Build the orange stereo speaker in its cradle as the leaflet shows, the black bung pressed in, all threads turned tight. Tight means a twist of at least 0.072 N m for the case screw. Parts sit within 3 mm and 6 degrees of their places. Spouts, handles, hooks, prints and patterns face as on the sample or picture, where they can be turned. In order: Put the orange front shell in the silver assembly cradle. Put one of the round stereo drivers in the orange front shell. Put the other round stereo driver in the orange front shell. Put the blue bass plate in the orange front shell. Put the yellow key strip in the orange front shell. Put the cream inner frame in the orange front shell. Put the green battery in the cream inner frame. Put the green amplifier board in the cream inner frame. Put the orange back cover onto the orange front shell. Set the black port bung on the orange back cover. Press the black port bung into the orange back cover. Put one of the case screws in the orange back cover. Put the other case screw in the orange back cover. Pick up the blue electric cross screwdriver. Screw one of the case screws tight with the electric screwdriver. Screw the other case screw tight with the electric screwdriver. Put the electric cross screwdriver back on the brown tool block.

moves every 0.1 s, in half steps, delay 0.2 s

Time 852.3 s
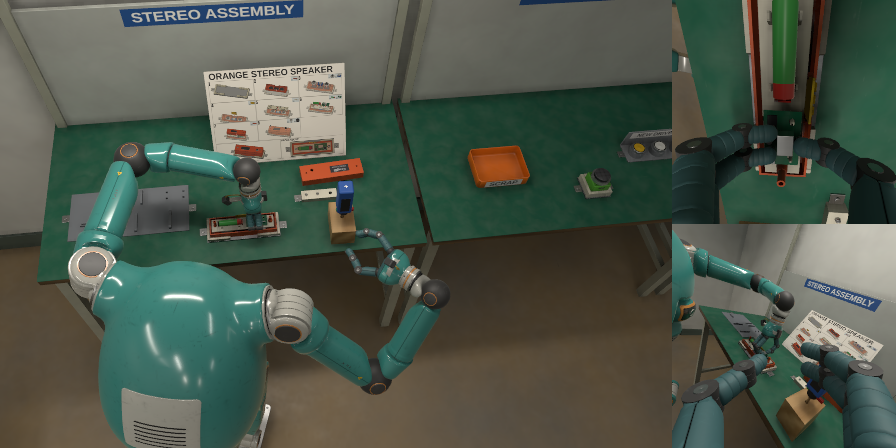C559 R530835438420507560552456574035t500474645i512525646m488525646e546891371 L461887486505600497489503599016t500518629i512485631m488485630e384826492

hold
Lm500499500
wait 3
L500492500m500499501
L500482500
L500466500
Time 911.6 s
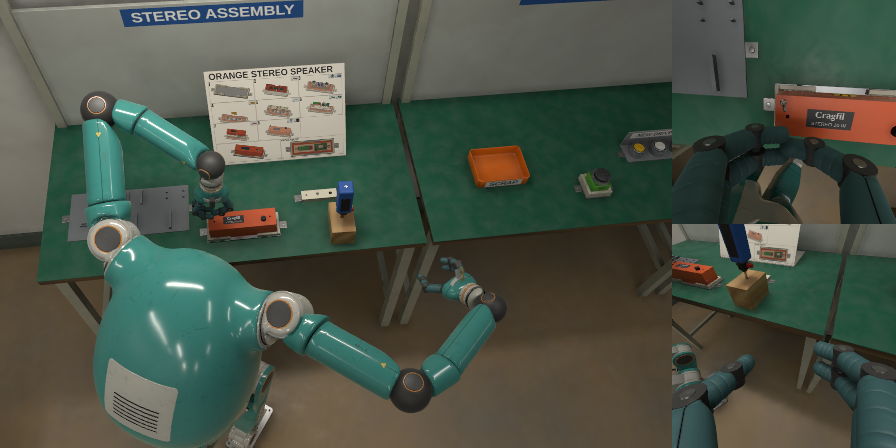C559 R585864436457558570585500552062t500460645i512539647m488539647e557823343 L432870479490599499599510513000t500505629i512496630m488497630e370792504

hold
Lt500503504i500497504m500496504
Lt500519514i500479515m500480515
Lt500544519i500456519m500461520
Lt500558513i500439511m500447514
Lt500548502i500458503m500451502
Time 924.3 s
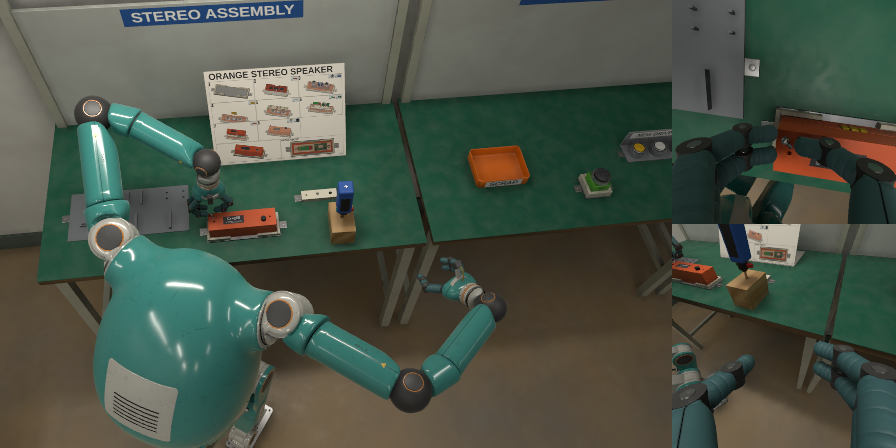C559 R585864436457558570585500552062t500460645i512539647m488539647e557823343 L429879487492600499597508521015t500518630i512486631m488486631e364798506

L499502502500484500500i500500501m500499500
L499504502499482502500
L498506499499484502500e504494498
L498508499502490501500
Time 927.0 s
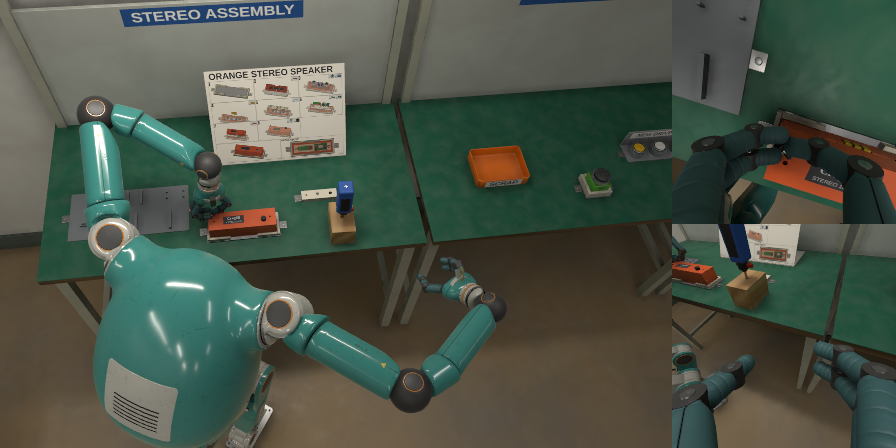C559 R585864436457558570585500552062t500460645i512539647m488539647e557823343 L428883487491600498593509537000t500509629i512496629m488491630e365799506

L500498500
L500494500
L500492500
L500492500
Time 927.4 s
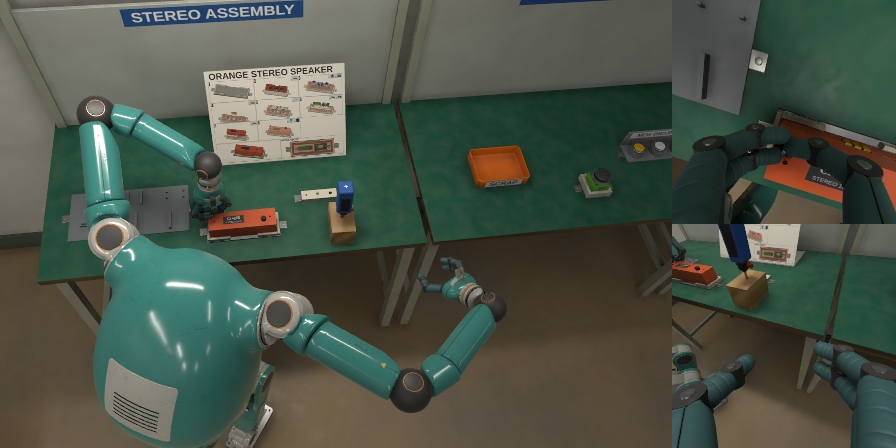C559 R585864436457558570585500552062t500460645i512539647m488539647e557823343 L428882487491600498593509537000t500509629i512497629m488491630e365799506

L500494500
L500496500
hold
hold
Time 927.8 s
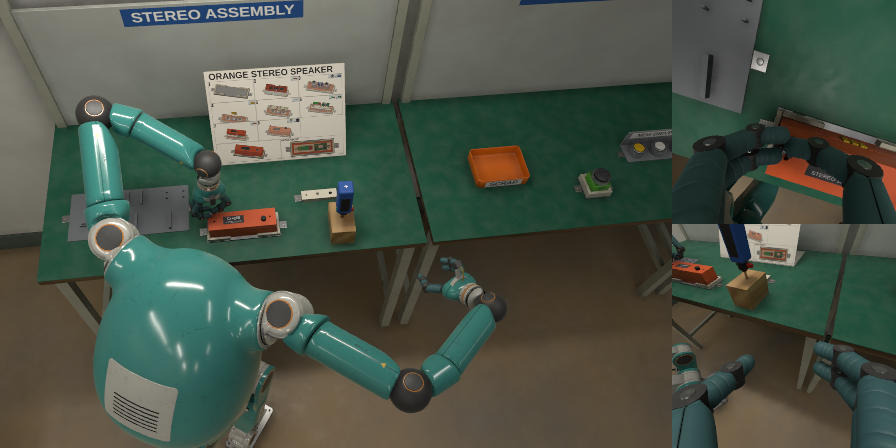C559 R585864436457558570585500552062t500460645i512539647m488539647e557823343 L428881487491600498593509537000t500509629i512497629m488491630e365798506

L500498500503498503500
L501494498508498506500
L501490496514500511500
L501488496520500517500
L502488494525498520500
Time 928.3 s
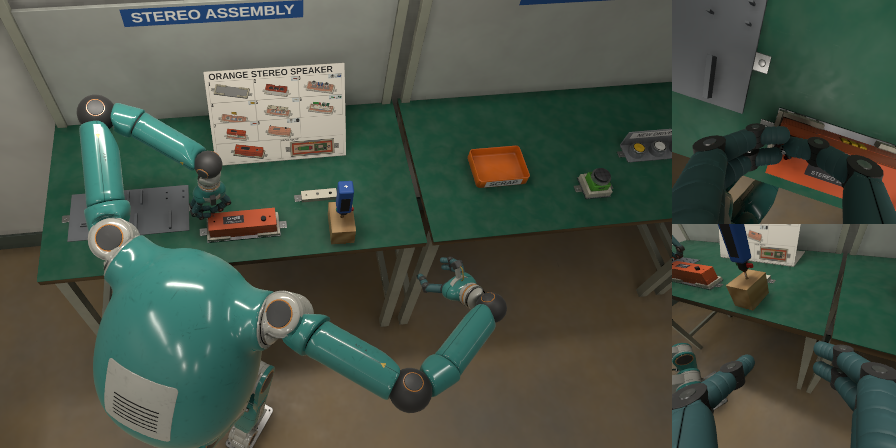C559 R585864436457558570585500552062t500460645i512539647m488539647e557823343 L428880487489599501592510538000t500509629i512497629m488491630e367797506

L502490494526498522500
L502494494525498523500
L502494494523498522500
L502496494525498520500e581482481
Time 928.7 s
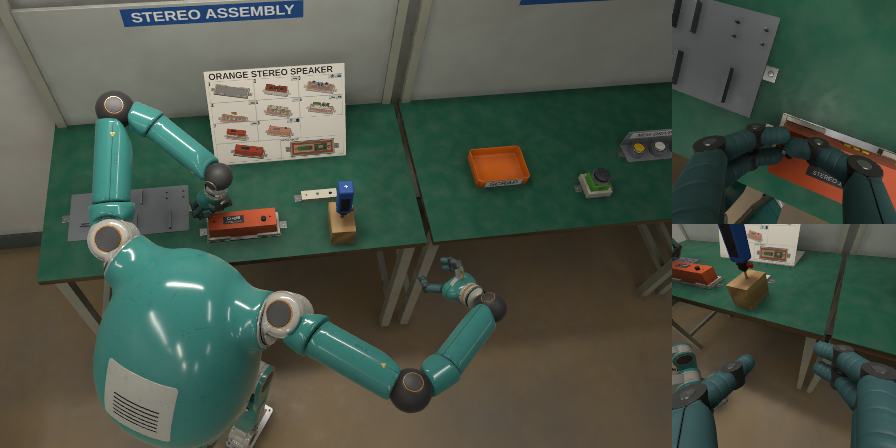C559 R585864436457558570585500552062t500460645i512539647m488539647e557823343 L428877486475595517590516541000t500509629i512497629m488491630e381792505

L502496494525498520500
L501498493526498522500
L501500493526498522500
L502500494525498520500
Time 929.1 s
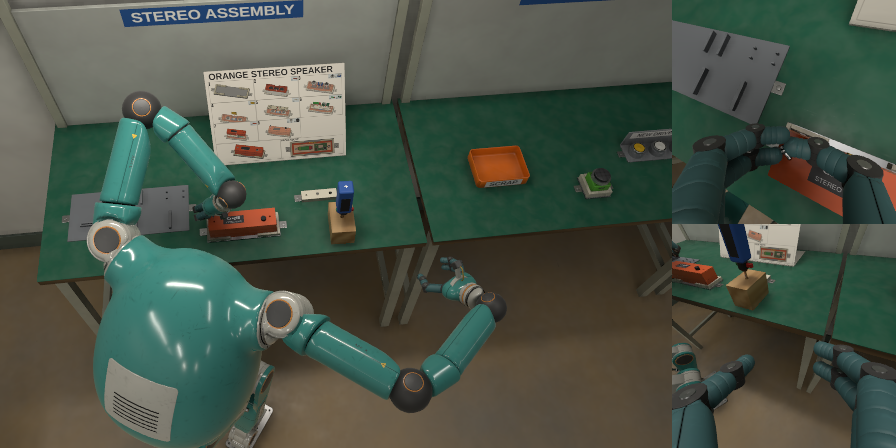C559 R585864436457558570585500552062t500460645i512539647m488539647e557823343 L429876485460585534586523546000t500509629i512497629m488491630e398789502

L504500495525498520500
L502502494523498522500
L504504493523498522500
L502504494523500519500
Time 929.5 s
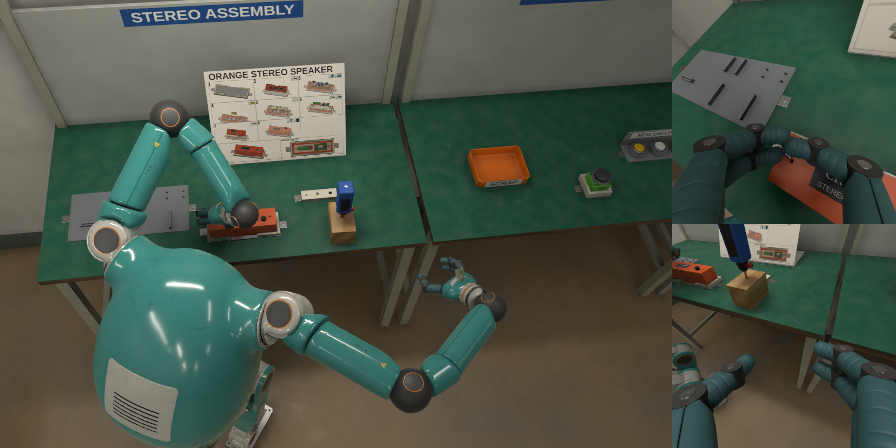C559 R585864436457558570585500552062t500460645i512539647m488539647e557823343 L429876484446569548581527552000t500509629i512497629m488491630e416790496

L502504494522500518500
L502506494520498517500e553516464
L501506496519498515500e550508458
L501504496512500510500e536504465
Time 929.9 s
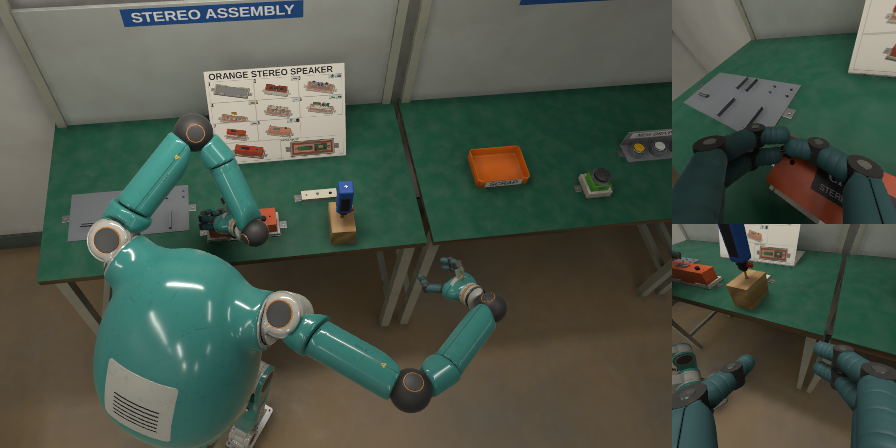C559 R585864436457558570585500552062t500460645i512539647m488539647e557823343 L429876483437551558576529558000t500509629i512497629m488491630e430794489

L500502497508500506500e524496471
hold
hold
hold
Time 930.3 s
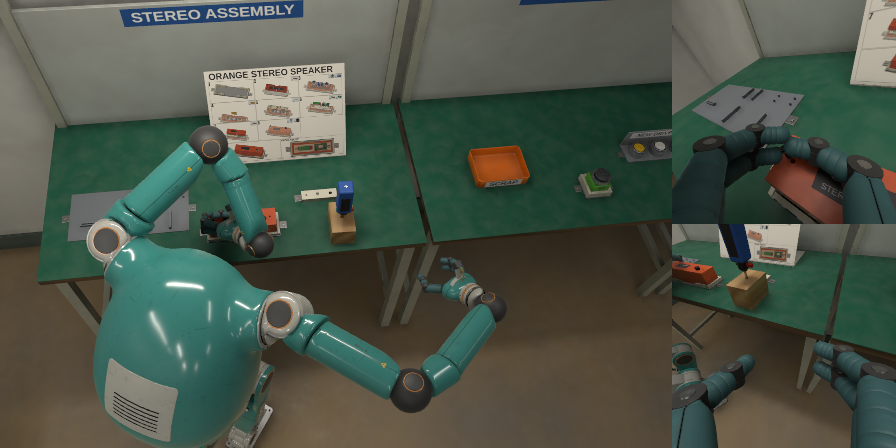C559 R585864436457558570585500552062t500460645i512539647m488539647e557823343 L429877482432539562573530561000t500509629i512497629m488491630e439795482

hold
L503502500
hold
L503502500
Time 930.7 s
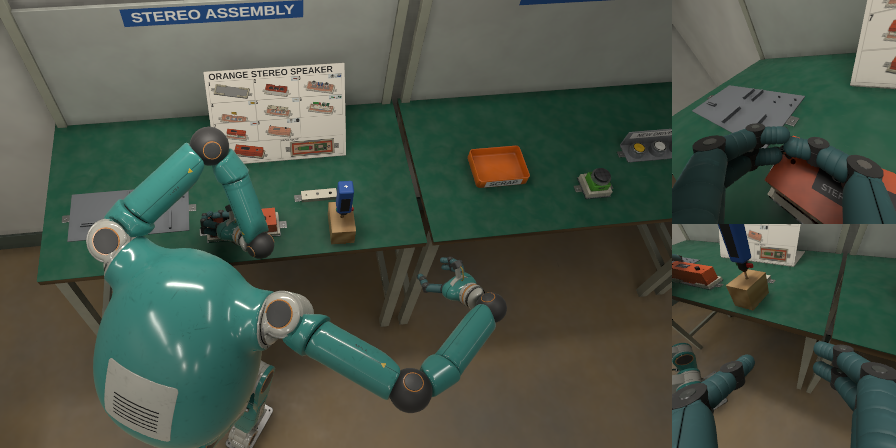C559 R585864436457558570585500552062t500460645i512539647m488539647e557823343 L429877482432539562573529562000t500509629i512497629m488491630e439795481

hold
L500502500
L500502500
hold
hold
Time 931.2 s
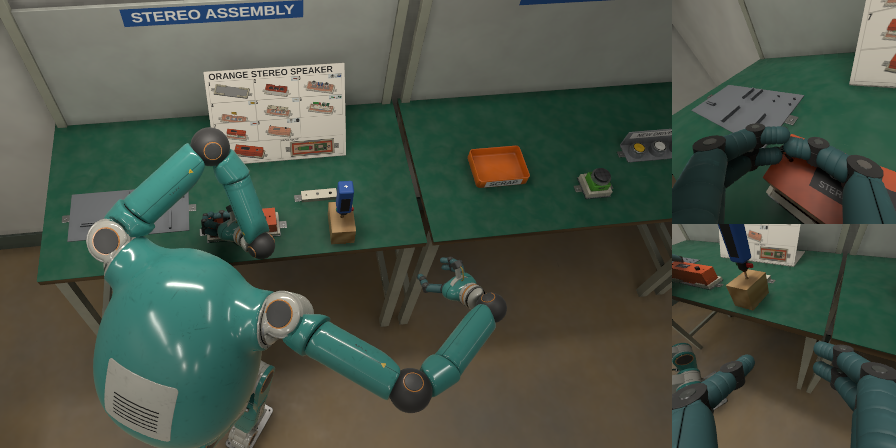C559 R585864436457558570585500552062t500460645i512539647m488539647e557823343 L430877482432539562573530562000t500509629i512497629m488491630e439795481

hold
L500502500
L502502501
L502504501
hold
L500504500
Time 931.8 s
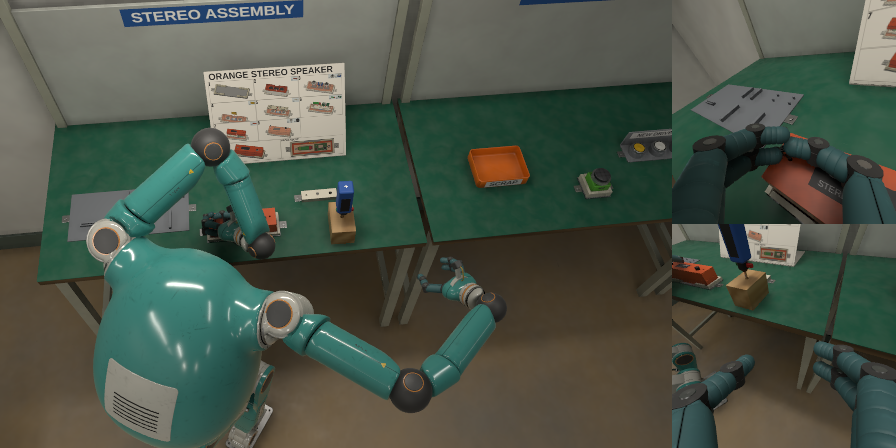C559 R585864436457558570585500552062t500460645i512539647m488539647e557823343 L430878483432539562573530562000t500509629i512497629m488491630e439796481

hold
L503502500
hold
L500500500
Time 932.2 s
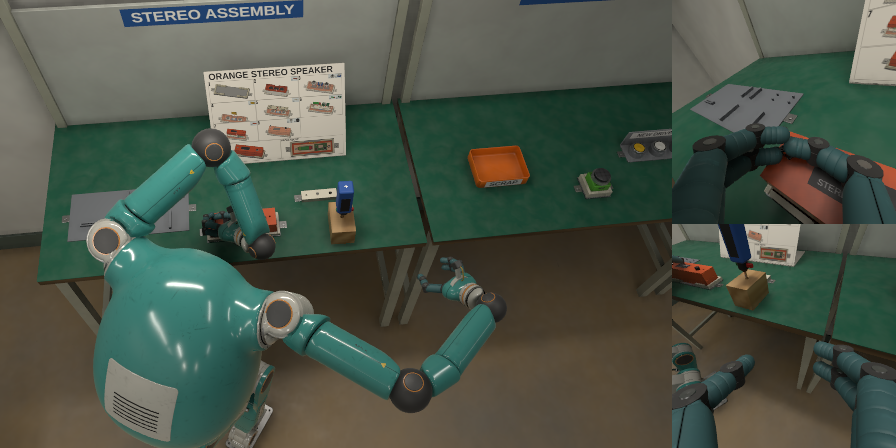C559 R585864436457558570585500552062t500460645i512539647m488539647e557823343 L430878483432539562573529562000t500509629i512497629m488491630e440796481

hold
hold
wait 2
L503502500
hold
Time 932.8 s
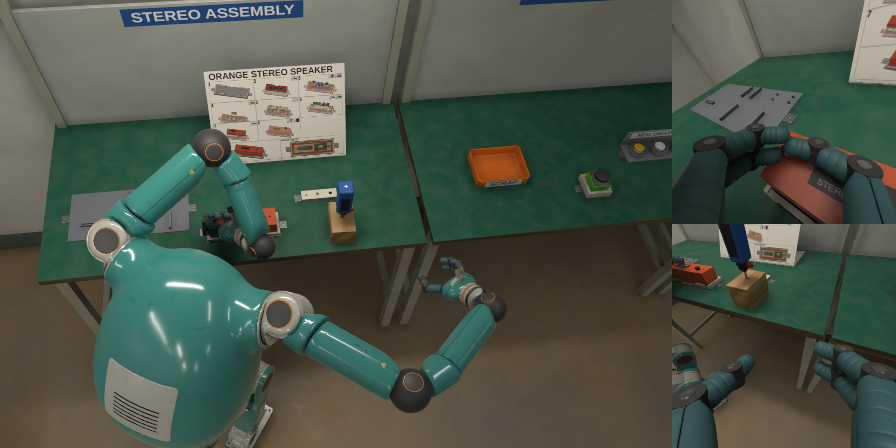C559 R585864436457558570585500552062t500460645i512539647m488539647e557823343 L430878483432539562573530561000t500509629i512497629m488491630e440797481

hold
L503500500
hold
hold
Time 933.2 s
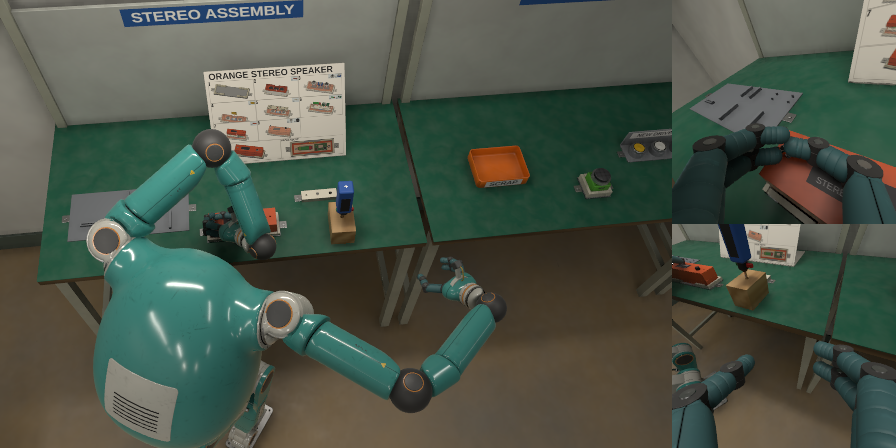C559 R585864436457558570585500552062t500460645i512539647m488539647e557823343 L430879482432539562573530562000t500509629i512497629m488491630e440797481

Lm500505499
Lt500498499i500499501m500503500
hold
hold
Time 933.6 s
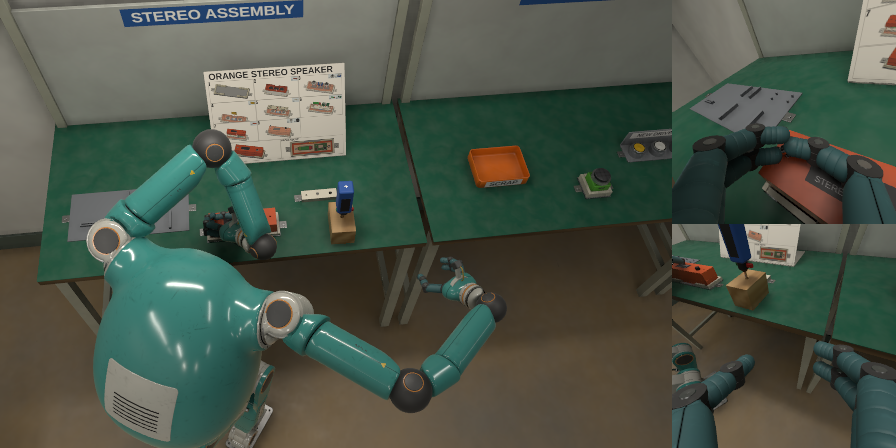C559 R585864436457558570585500552062t500460645i512539647m488539647e557823343 L431879482432539562573530562000t500509629i512497629m488491631e440797481

L502500501
hold
Lm500503498
hold
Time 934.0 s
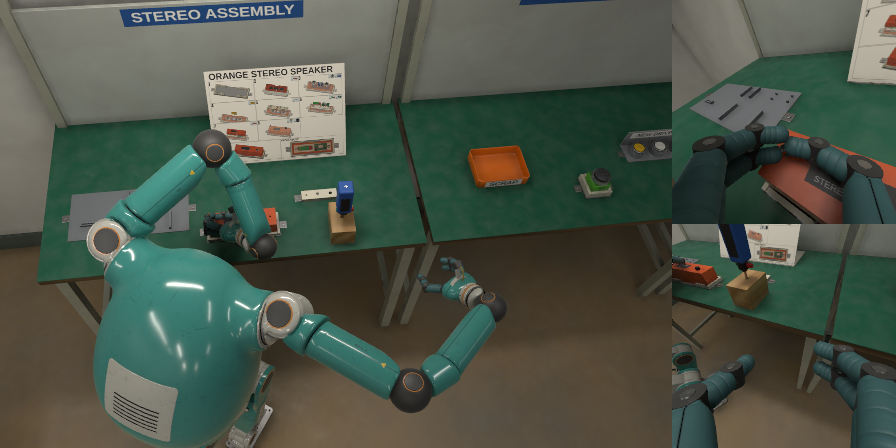C559 R585864436457558570585500552062t500460645i512539647m488539647e557823343 L431879483432539562573530561000t500509630i512496630m488491631e440797481

L502502501t500497498
hold
hold
L501502498t500497498m500505498
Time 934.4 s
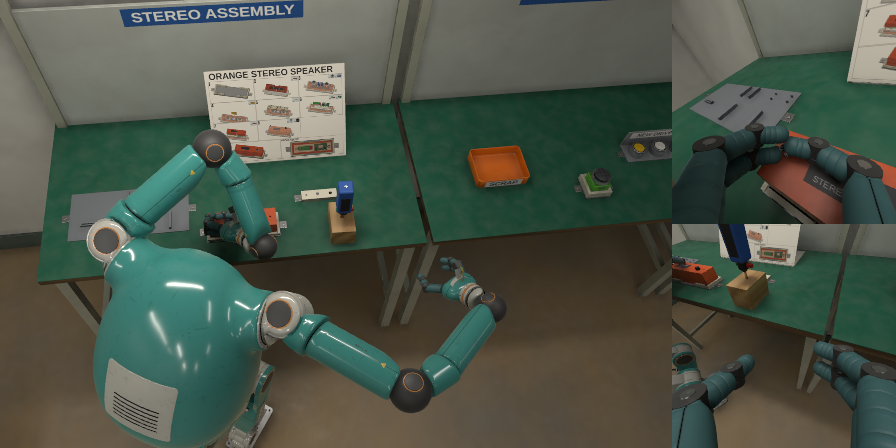C559 R585864436457558570585500552062t500460645i512539647m488539647e557823343 L431879483432539562573530562000t500509629i512496630m488491631e440797481

Li500501499
Lt500496497
Li500502499m500506497
hold
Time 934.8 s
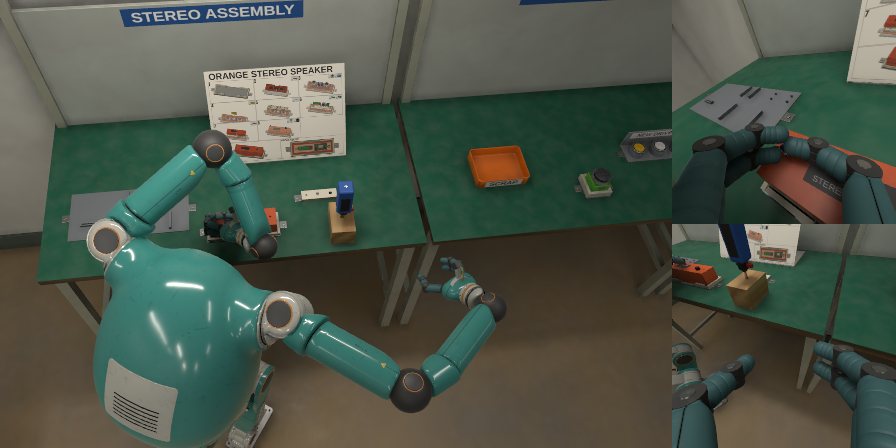C559 R585864436457558570585500552062t500460645i512539647m488539647e557823343 L431879483432539562573530562000t500508629i512497629m488491631e440797481

Lt500497498m500505498
Lt500499499i500499500m500502499
Lt500501500m500499500
Lt500502500i500497500m500498500
Lt500504500i500496500m500496500
Lt500505500i500495500m500495500
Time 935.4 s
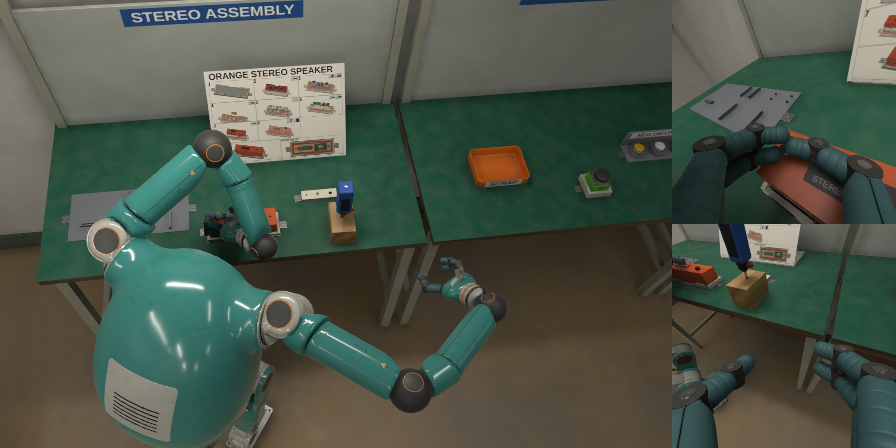C559 R585864436457558570585500552062t500460645i512539647m488539647e557823343 L431879483432539562573530562000t500509629i512497629m488490631e440797481

Li500493501m500497500
Li500494501
Li500495501
Lt500501500
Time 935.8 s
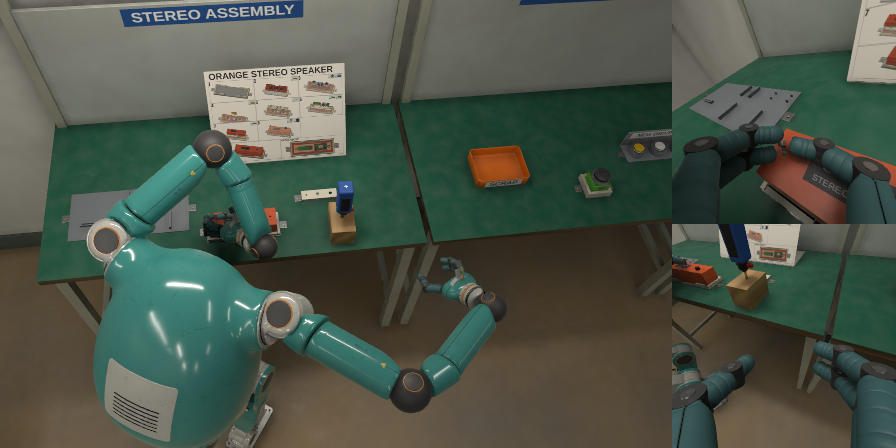C559 R585864436457558570585500552062t500460645i512539647m488539647e557823343 L431879483432539562573529562009t500514629i512490629m488486631e440797481

hold
Lt500502501
Lm500501499
L500498500
L500496500t500506501i500496501m500496500
L500492500t500508500i500493500m500494500
L500486500t500505500i500494500m500494500
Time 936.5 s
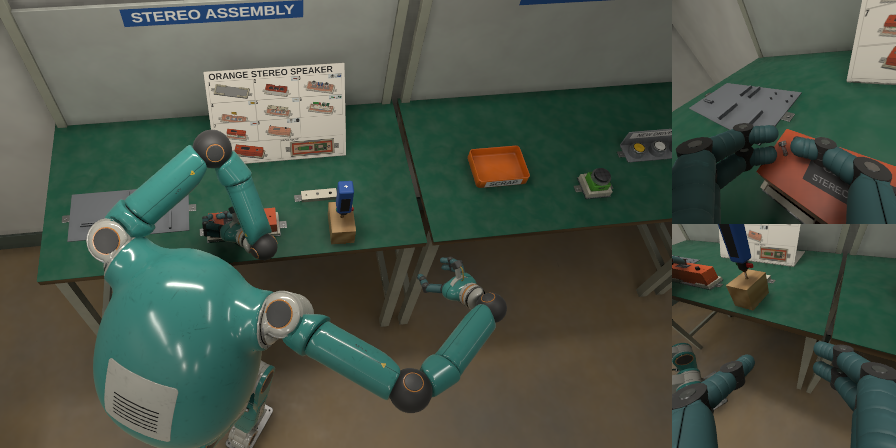C559 R585864436457558570585500552062t500460645i512539647m488539647e557823343 L431879483432539562573529561012t500515630i512487630m488486631e440797481

L500486500
L500488500
hold
hold
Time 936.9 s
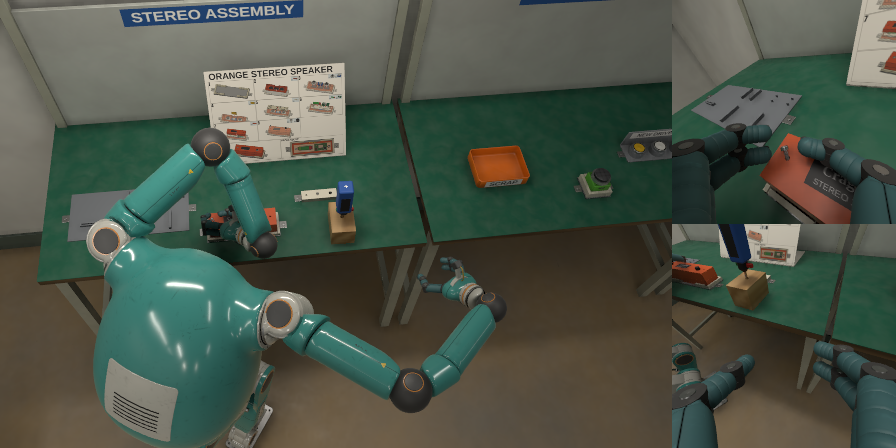C559 R585864436457558570585500552062t500460645i512539647m488539647e557823343 L431876483432539562573529562024t500522630i512480630m488481631e439795481

hold
L500498500498496496500t500494500i500505500m500505500
L500496500495492491500
L500494500493488484500m500505500
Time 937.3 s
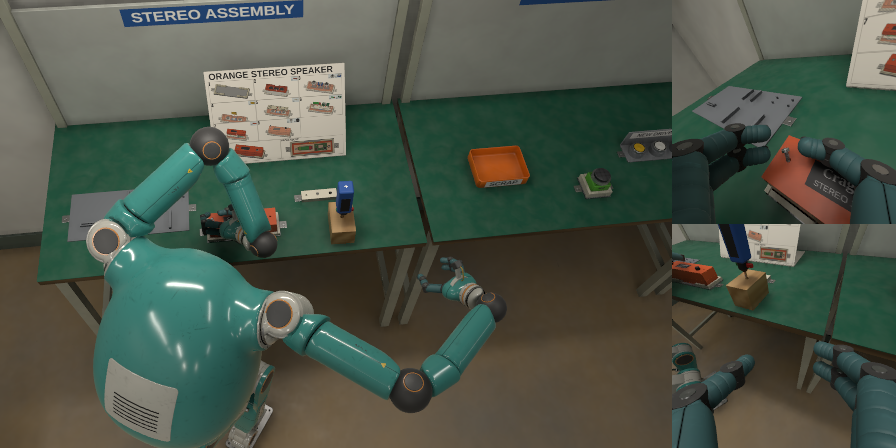C559 R585864436457558570585500552062t500460645i512539647m488539647e557823343 L431875483432539562573529562025t500522630i512480630m488480631e439795481

L500492500489484478500t500499499i500501500m500501500
L500492500488480474500t500499500i500501500m500501500
L499492502487478471500t500499498i500502499m500502499
L499494502487478471500t500499500i500501500m500501500
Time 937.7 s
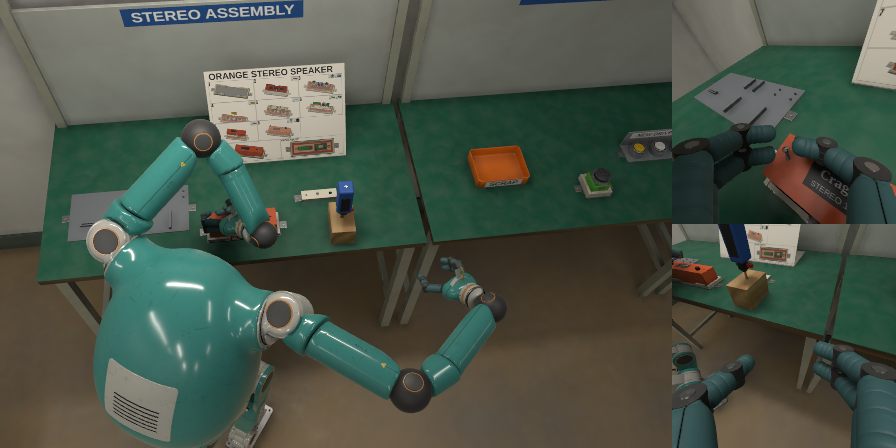C559 R585864436457558570585500552062t500460645i512539647m488539647e557823343 L431874482432550554571525566014t500516630i512485630m488485631e433791485

L500496500487478471500
L500498500487478471500t500500501
L500500500487478471500
L500500500486478473500
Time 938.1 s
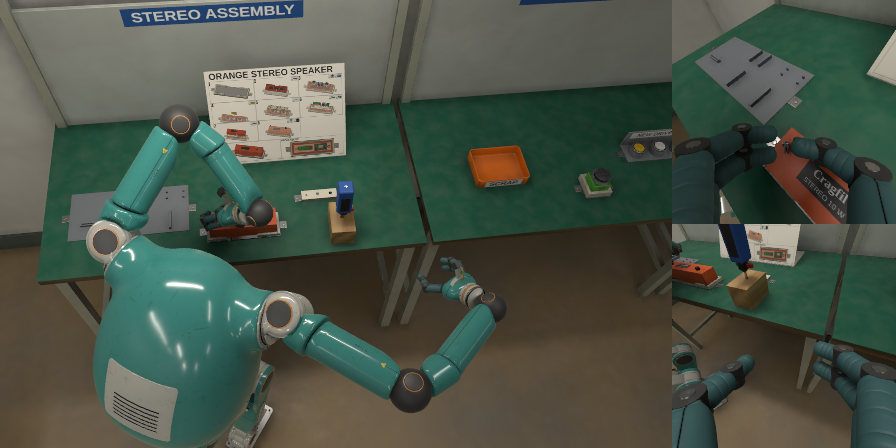C559 R585864436457557570585500552062t500460645i512539647m488539647e557823343 L431874482438569537563517576012t500515629i512486630m488486630e419786491

L499502502486478473500
L497502500487478471500
L499502502489478473500e432496517
L499502502489480473500
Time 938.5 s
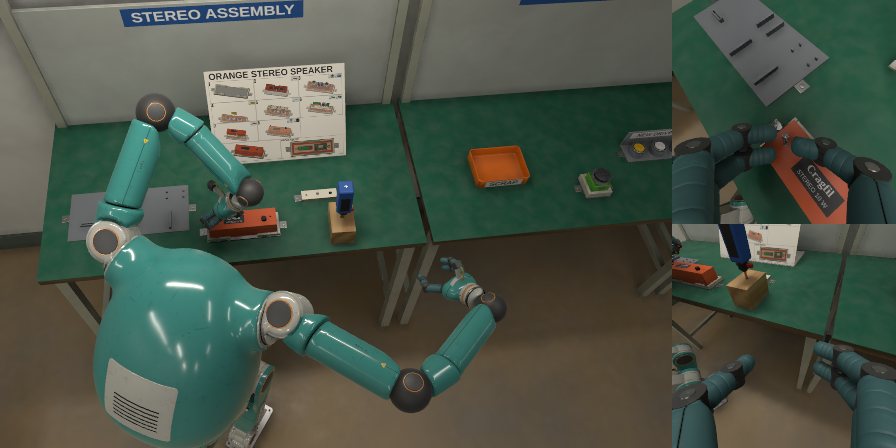C559 R585864436457557570585500552062t500460645i512539647m488539647e557823343 L431874482449584520553512584013t500515630i512485630m488486631e404784497

L500504500487480471500
L499504502486478473500
L499504502486478473500
L497504500487478471500
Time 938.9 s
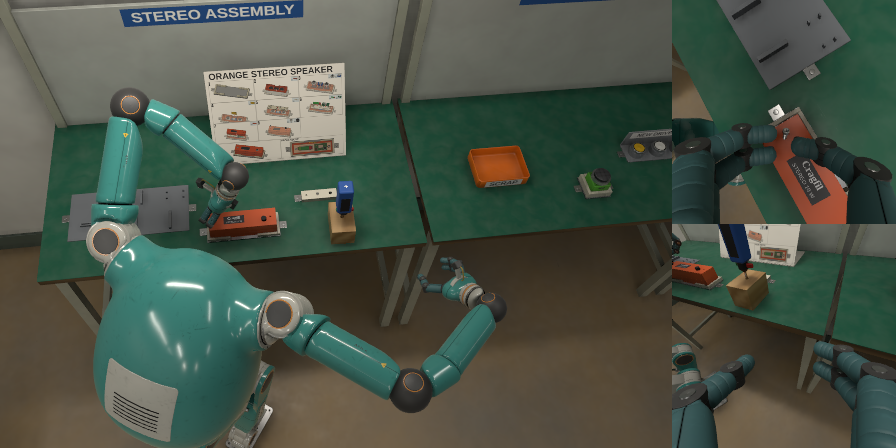C559 R585864436457557570585500552062t500460645i512539647m488539647e557823343 L432875482467594505541509591013t500515630i512485630m488486631e389784501

L497506500487478471500
L499508502487478471500
L497508503487480471500
L497508503488480474500
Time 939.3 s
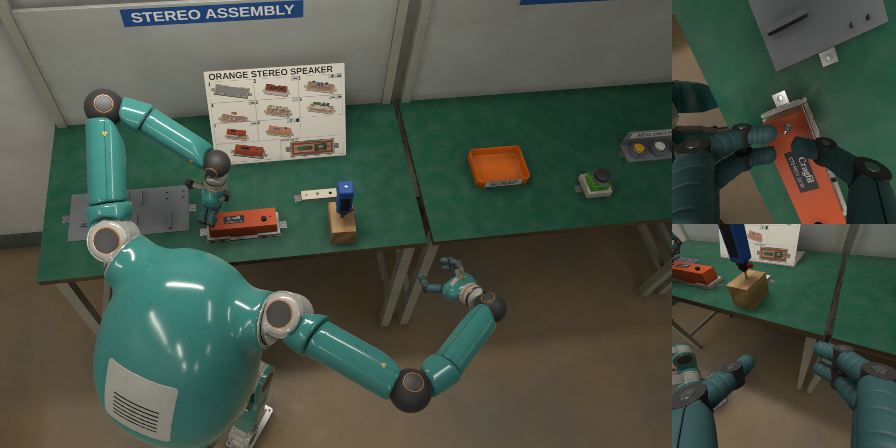C559 R585864436457557570585500552062t500460645i512539647m488539647e557823343 L431876481488599492528511595013t500515630i512485630m488486631e372789502

L499508502489480475500
L497506500492486481500
L499504502495492488500e471508491
L500502500497496495500
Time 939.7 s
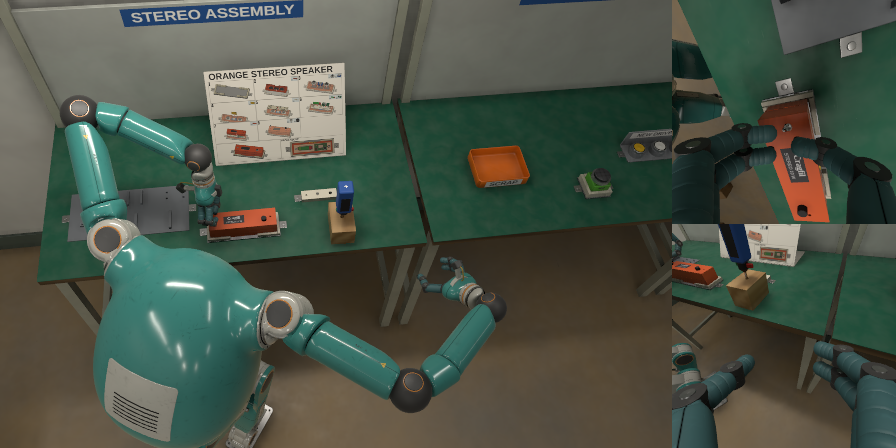C559 R585864436457557570585500552062t500460645i512539647m488539647e557823343 L432878482510598483515515598013t500515630i512485630m488486631e356795501

hold
hold
hold
L500502500
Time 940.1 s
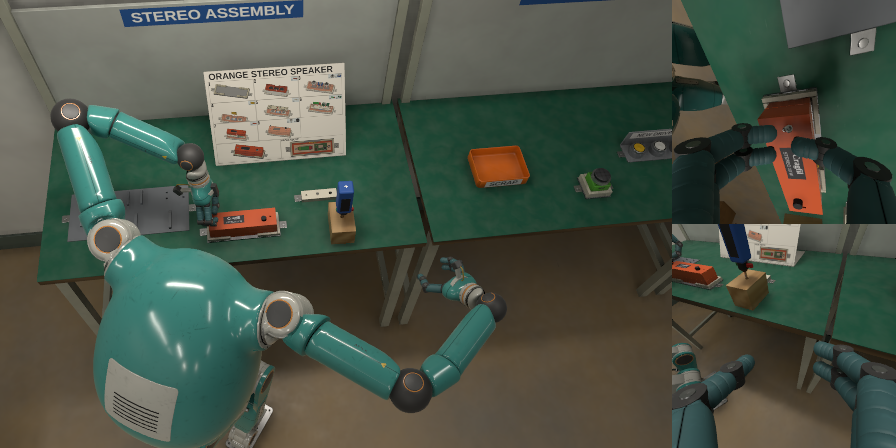C559 R585864436457558570585500552062t500460645i512539647m488539647e557823343 L432878482517597481513517598013t500515630i512485630m488486631e352796500

L500504500
L500508500
L500512500
L500514500
L500512500
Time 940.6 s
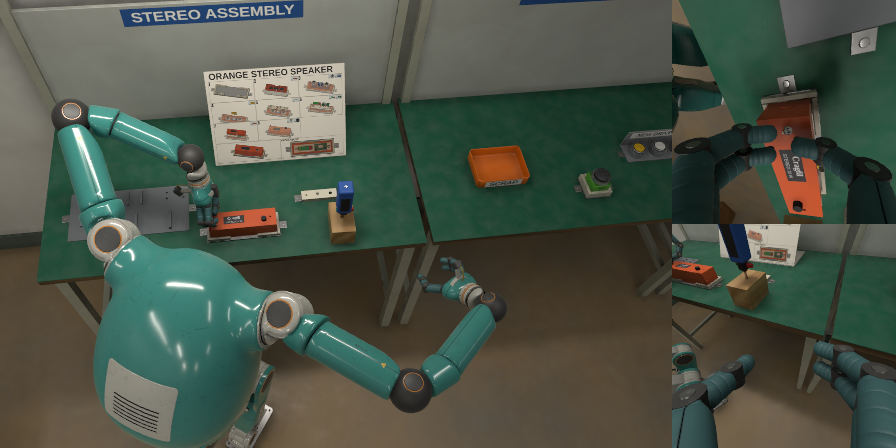C559 R585864436457558570585500552062t500460645i512539647m488539647e557823343 L432880482517597481513517598013t500515630i512485630m488486631e352796500

L500510500
L502506501
hold
L500502500
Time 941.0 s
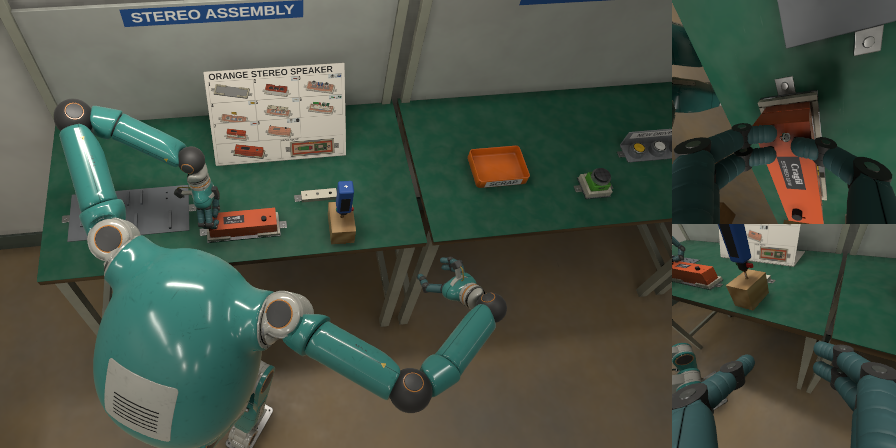C559 R585864436457558570585500552062t500460645i512539647m488539647e557823343 L432882482517597481513517598012t500515629i512485630m488486631e353797501

Lt500501501
Lt500502501
Lt500497501i500504500m500504500
Lt500496500m500505500
Li500505500m500505500
Lt500497500i500505500m500505500
Lt500497501i500505500m500505500
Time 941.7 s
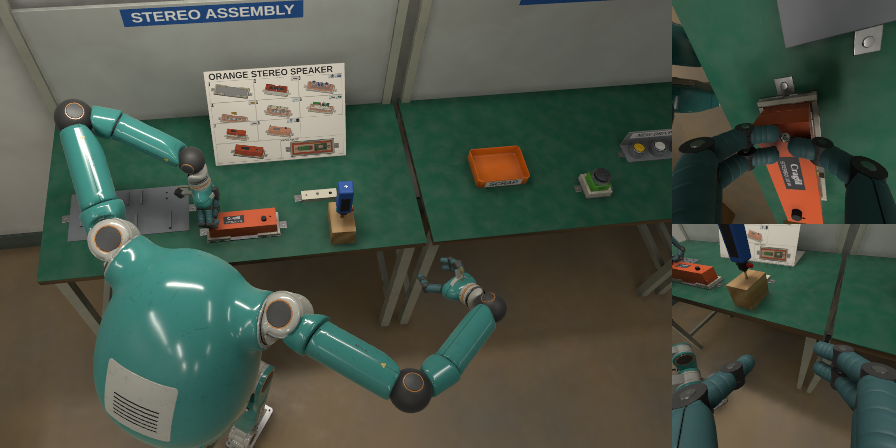C559 R585864436457558570585500552062t500460645i512539647m488539647e557823343 L432882482517597481513517598006t500512629i512489630m488489631e353797501

Lt500502501i500501500m500502500
Lt500500499i500501499m500500499
Lt500498498i500502498m500501498
hold
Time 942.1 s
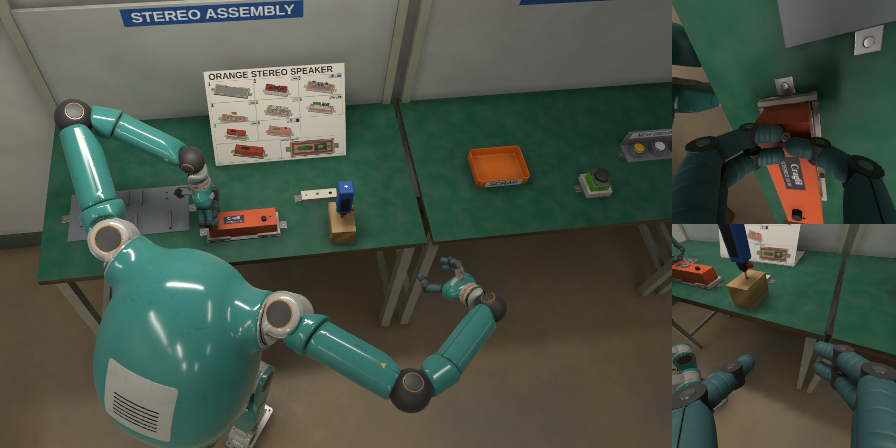C559 R585864436457558570585500552062t500460645i512539647m488539647e557823343 L432882482517597481513517598001t500511629i512491631m488493631e353797501

Lt500497499i500503499
Lm500501500
Lm500501500
Li500504498
